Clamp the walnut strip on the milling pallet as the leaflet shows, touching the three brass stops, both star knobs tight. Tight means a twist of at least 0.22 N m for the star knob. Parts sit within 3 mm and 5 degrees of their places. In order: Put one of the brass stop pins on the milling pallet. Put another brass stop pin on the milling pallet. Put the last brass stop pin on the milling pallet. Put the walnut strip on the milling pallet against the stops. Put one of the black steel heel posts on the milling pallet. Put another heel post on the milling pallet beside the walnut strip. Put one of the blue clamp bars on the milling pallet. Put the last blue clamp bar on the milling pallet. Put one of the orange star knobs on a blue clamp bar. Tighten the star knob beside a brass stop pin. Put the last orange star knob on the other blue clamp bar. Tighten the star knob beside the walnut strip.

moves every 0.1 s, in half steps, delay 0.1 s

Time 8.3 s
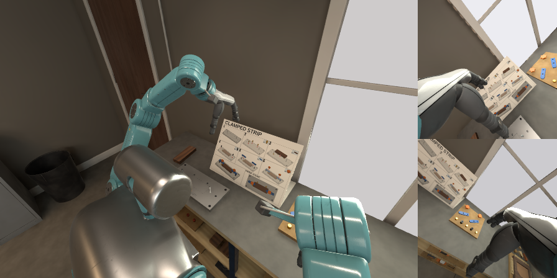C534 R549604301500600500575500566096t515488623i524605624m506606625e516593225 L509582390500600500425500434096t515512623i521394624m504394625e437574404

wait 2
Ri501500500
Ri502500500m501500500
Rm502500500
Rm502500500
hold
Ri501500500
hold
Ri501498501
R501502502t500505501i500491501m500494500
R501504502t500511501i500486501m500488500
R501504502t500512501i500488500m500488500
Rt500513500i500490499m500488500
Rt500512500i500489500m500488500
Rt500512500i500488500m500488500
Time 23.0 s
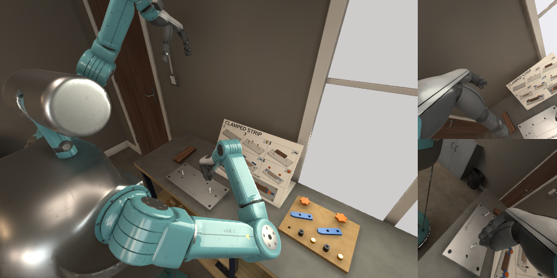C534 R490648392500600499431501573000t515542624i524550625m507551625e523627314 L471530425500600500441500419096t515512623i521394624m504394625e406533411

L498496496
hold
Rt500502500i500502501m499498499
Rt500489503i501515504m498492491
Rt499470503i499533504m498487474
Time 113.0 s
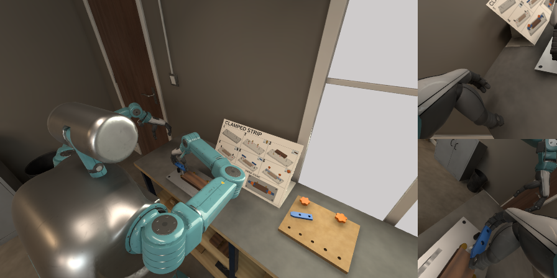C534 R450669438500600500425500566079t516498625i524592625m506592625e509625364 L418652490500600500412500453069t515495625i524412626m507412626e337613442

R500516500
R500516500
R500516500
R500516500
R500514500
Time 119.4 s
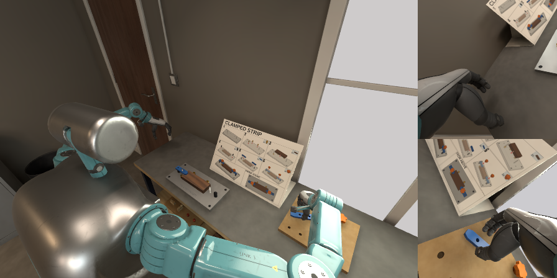C534 R584679366500600500525500597038t515520624i524573625m506574625e540618285 L418652490500600500412500453069t515495625i524412626m507412626e337613442

R500518500
hold
R500504500
hold
Rt500505500i500495500m500495500
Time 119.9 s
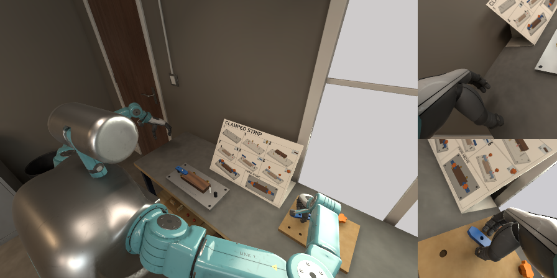C534 R584682366500600500525500597038t515520624i524573625m506574625e540619285 L418652490500600500412500453069t515495625i524412626m507412626e337613442

hold
Rt500505500i500495500m500495500
Rt500504500i500495500m500495500
Rt500504500i500495500m500495500
Rt500504500i500495500m500495500
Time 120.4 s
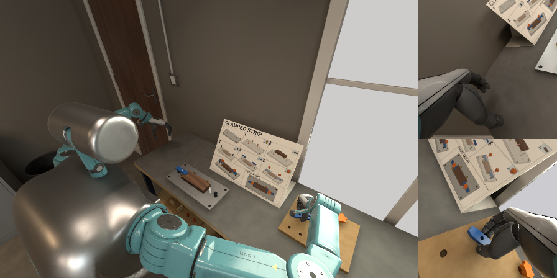C534 R584682366500600500525500597025t515526624i524567625m506567625e540619285 L418652490500600500412500453069t515495625i524412626m507412626e337613442

Rt500504500i500495500m500495500
Rt500501500i500499500m500499500
Rt500506499i499498499m500498499
Rt501511497i499496498m500496498
Rt501514496i499494498m500494497
hold
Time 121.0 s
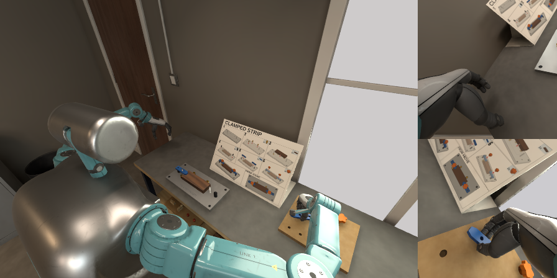C534 R584682366500600500525500597020t515529624i524564625m506564625e540619285 L418652490500600500412500453069t515495625i524412626m507412626e337613442

R500494500t501513496i499493498m500493497
R498484501
R490476503502502499500
R478472505502504499500
R454472508500506500500
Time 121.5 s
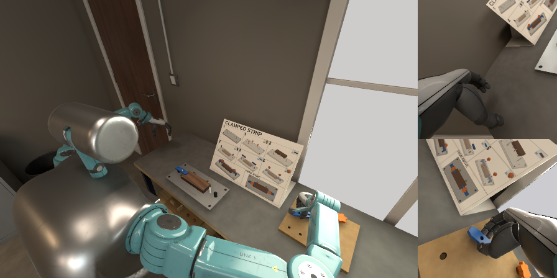C534 R582678367501600500526499596019t515529624i524564625m506564625e540617283 L418652490500600500412500453069t515495625i524412626m507412626e337613442

R433474514499508503500
R415476519501512502500
R405478522500514500500
R400480524500514500500e499488494
R400482529501514502500
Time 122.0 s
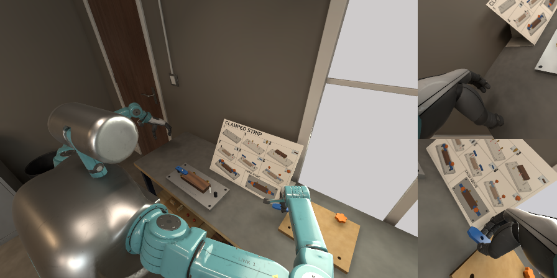C534 R560672372501600500536500593019t515529624i524564625m506564625e539613278 L418652490500600500412500453069t515495625i524412626m507412626e337613442

R399484532501514502500
R397488532499514503500
R399490536499514503500
R400490538500514500500
R402490541500514500500
